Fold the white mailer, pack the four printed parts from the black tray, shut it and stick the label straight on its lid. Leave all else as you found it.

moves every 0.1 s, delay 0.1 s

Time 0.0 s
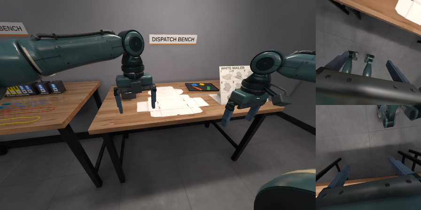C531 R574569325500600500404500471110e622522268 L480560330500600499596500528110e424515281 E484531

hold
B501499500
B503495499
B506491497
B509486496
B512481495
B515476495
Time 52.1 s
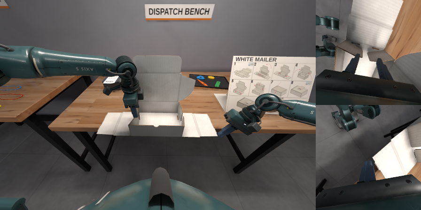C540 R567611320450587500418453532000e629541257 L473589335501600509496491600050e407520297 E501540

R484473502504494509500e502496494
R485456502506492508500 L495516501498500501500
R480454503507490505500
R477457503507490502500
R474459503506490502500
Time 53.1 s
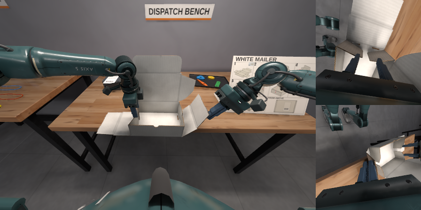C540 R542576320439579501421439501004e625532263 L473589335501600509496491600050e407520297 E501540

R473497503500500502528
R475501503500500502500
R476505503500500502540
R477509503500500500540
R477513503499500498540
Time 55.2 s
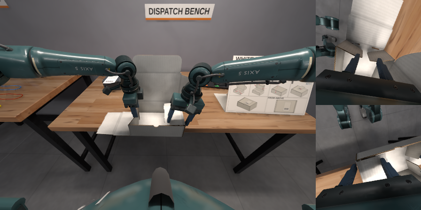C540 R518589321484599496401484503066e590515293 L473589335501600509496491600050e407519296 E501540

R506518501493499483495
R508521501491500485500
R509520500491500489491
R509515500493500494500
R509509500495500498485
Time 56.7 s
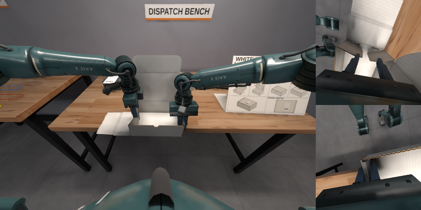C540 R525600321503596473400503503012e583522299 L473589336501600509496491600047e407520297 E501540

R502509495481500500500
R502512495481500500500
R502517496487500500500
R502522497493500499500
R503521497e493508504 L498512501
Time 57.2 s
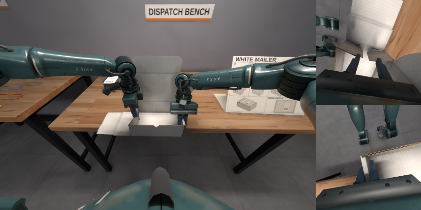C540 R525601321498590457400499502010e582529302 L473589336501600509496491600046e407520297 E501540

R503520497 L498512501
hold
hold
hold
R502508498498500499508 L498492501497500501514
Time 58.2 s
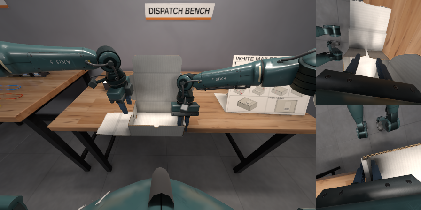C540 R525602321499597477400500502018e586522298 L461581332510599511520488597038e392520286 E501540

R500503507519500499500 L458502488506528492500
R499501507517500500492 L458507488505528492488
R500501504511500500500 L458515488505527493500
R500501502504500500485 L460521489506527493494
L461525489505527493500
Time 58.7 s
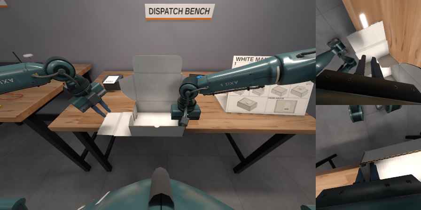C540 R525602324500600500400500502010e588517295 L439586326530595511561472574011e372533264 E501540

R501501500500500500500 L461526490505527493496
R501501501 L462526490505527493500
L463526489505526494495
R500502501500499499500 L469522491505522495500
R500502501 L476516493504517496500
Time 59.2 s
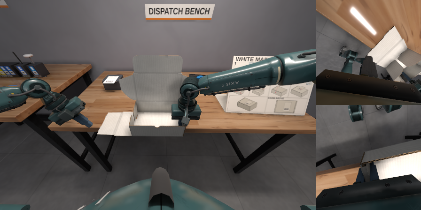C540 R525602324499600500400499501009e588518295 L419600320546589501583456536000e367541250 E501540

R500502502 L487509496502510498500
R500503502
hold
hold
hold
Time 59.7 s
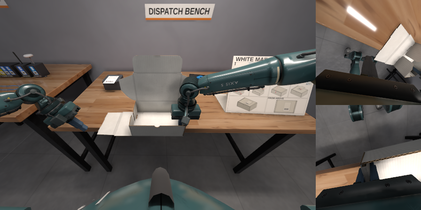C540 R525602324499600500400499501009e588518295 L417601319547588499584455530000e366542249 E501540

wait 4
L500500500
hold
L500500500
hold
hold
L510513500500500499500
L519525500
L524532500500500499500
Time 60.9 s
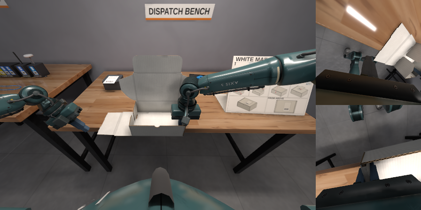C540 R525602324499600500400499501009e588518295 L421606319548588499584455530000e367542251 E501540

Re498501501 L523527501500500498500e504501514
L520501501502503494500e502498506
L517471501504506491500
L514456500506509492500
L519454500507510495500
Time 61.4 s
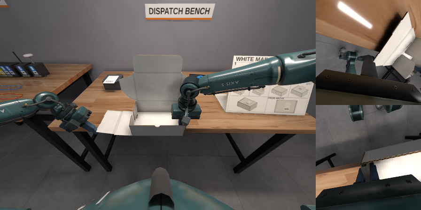C540 R526602325499600500400499501009e589518295 L430602319556583500581445522000e367542253 E501540

L522456500507510498500
L525458500507510498500
L530461500506510498500
L534466500505508497510e506489515
L534475500503504497507e507489516
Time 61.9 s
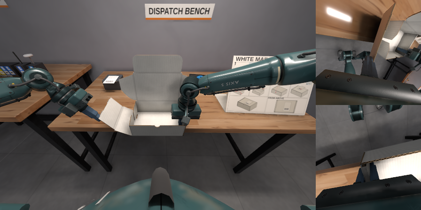C540 R525602325499600500400499501009e588518295 L444581319559581499581441501000e369537257 E501540

L532484501501501497516e506491514
L529491501500500497500
L526496501500500498524
L525500501500500498500
L524504501500500498524
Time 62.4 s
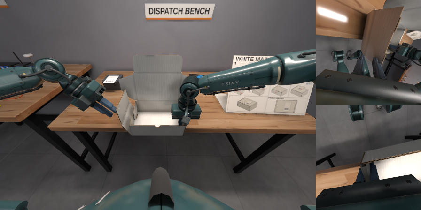C540 R525602325499600500400499501009e588518295 L460576319563578500578437500036e373534265 E501540

L523508502500500499500
L522512502500500502528
L523515501500500505500
L523516500500500507516
L522515500500500511500e521487526
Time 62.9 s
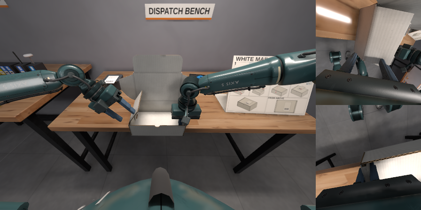C540 R525602324499600500400499501009e588518295 L471582320558581500581442500073e379533275 E501540

L519514500500500513500e524483526
L512509501500500509500
L505504501500500504500
hold
hold
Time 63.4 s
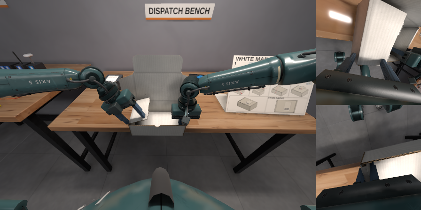C540 R525602325499600500400499501009e588518295 L476586320547588500588453500073e385528282 E501540

L500501500
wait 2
L502504500499500507500
L503506500499500515500
L503507500498501519500
L502508500498501519496
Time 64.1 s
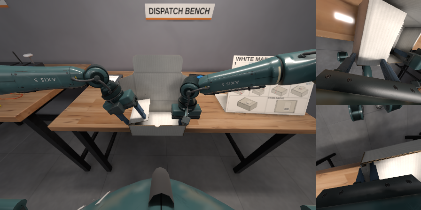C540 R525602325499600500400499501009e588518295 L476587320532595498595468500073e392524287 E501540

L501512500497500518500
L499515500496500518492
L497518500494501517500e533493518
L496521500493501516495
L493521500492500514500
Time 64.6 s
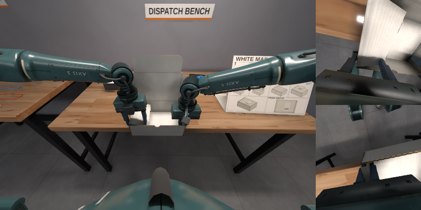C540 R525602324499600500400499501009e588518295 L475594320500600490600500500059e408519297 E501540

L490521500492499511490
L490515500493500506500
L491509500494500502484
L492505500496499499500
L493502501497499498473
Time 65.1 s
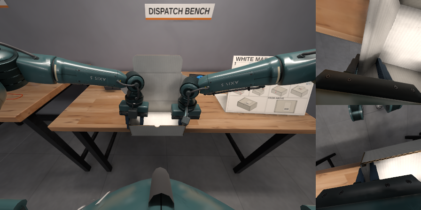C540 R525602325499600500400499501009e588518295 L471601319491597479600509500036e412523300 E501540

L495501501497500499500
L495501500497500500500
L496502499
hold
hold
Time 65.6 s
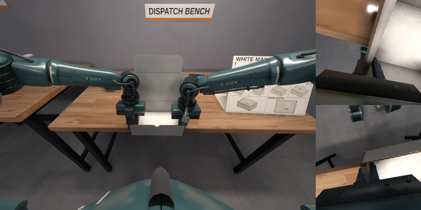C540 R525602325499600499400499501009e588518295 L470601320496597477600504500021e409524299 E501540

L497502499498500504490
L497502499498500504490
L497502499498500504490
L498502499498500505491
hold
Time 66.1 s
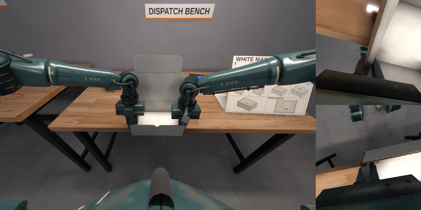C540 R525602325499600499400499501009e588518295 L470601320497597477600503500017e408524299 E501540

hold
L497502499498500506500
L495501499498500507500
L493501499498500508500
L492501499
R501503500 L492502499498500508500
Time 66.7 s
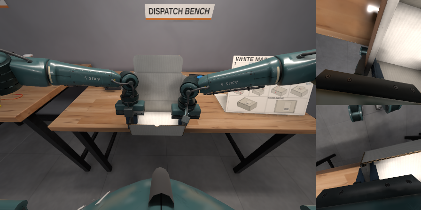C540 R525602325498600499400498501009e588518295 L470600320496597477600504500017e409524298 E501540

hold
hold
L495505499498499504505
L497507498498499502510
L499509498498500500508
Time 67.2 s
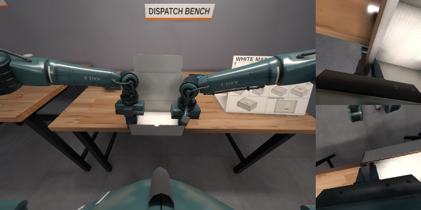C540 R525602325499600500400499501009e588518295 L469601319496597476600504500026e408525298 E501540

L503506500499500498500
L502502501500500498500
L500499500500500499497
L498497500
L498496500500500500496
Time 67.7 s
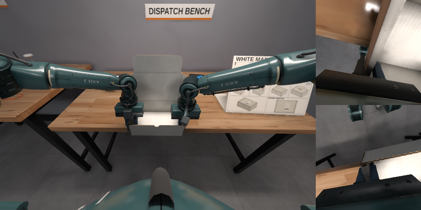C540 R525602324499600500400499501009e588518295 L469602319499597475600501500022e407526298 E501540

L498496500
L496496500500500501494
R503503500500500498500 L497497501
L498497501500500501492
hold
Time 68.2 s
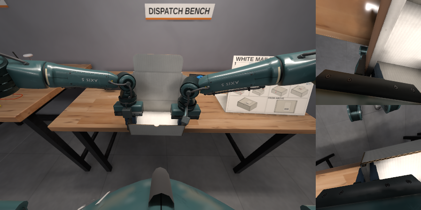C540 R524602325497600500400497501009e589518295 L469601319499597476600501499015e406525298 E501540

hold
hold
hold
hold
L500499500500499501492
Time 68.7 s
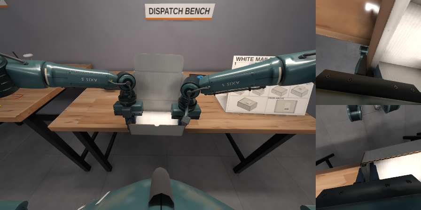C540 R525602325497600500400497501009e589518295 L469601319499597476600501499011e406525298 E501540

L500499500500499502500
L501498501
L501498501500500502500
hold
hold
